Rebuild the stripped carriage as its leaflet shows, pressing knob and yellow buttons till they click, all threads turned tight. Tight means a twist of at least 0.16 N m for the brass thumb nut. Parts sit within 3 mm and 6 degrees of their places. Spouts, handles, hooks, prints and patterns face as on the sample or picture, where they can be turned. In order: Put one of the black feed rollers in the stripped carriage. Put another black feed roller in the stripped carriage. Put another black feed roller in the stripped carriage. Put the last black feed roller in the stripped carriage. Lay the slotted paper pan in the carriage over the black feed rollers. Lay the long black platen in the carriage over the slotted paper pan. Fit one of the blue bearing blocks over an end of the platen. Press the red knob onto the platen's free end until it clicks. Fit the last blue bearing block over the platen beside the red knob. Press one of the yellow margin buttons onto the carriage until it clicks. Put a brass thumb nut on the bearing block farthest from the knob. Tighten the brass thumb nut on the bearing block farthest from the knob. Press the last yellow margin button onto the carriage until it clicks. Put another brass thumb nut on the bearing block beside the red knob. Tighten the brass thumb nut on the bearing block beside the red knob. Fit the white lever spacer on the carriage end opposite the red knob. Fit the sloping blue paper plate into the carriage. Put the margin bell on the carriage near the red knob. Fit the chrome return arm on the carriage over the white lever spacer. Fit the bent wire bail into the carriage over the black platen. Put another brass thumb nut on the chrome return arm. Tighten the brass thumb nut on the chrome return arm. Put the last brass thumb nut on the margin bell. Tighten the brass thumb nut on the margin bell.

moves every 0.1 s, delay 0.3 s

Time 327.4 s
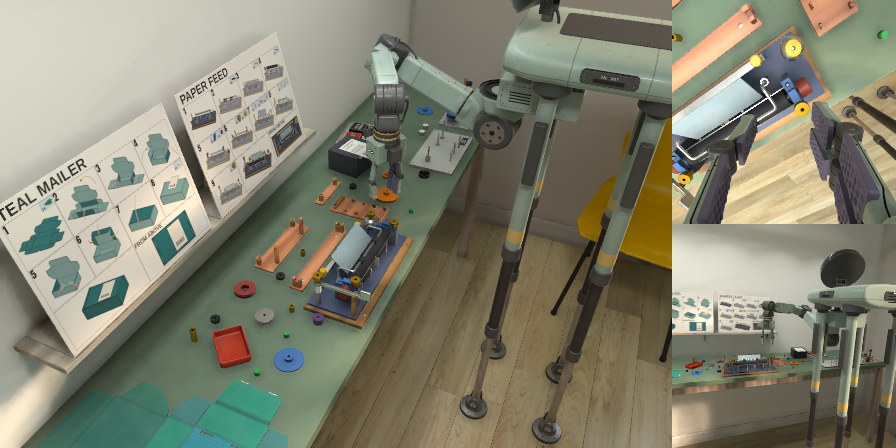C537 R529712565500600500585500552050e535661655

hold
hold
hold
hold
hold
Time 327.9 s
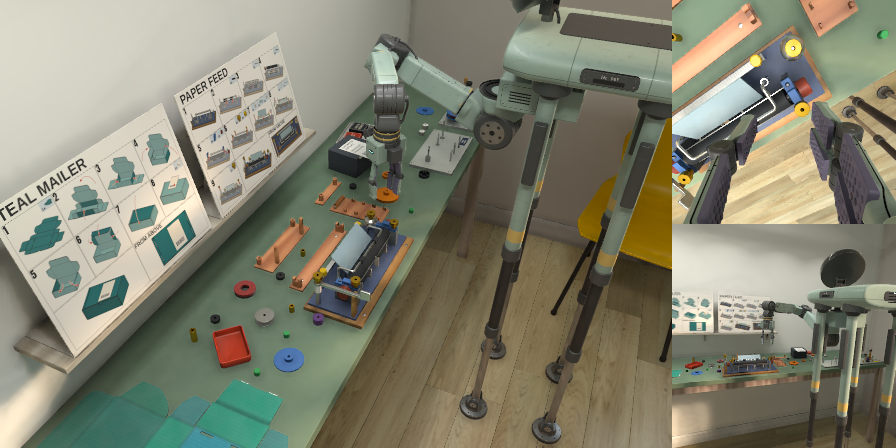C537 R529712565500600500585500552050e535661655

done
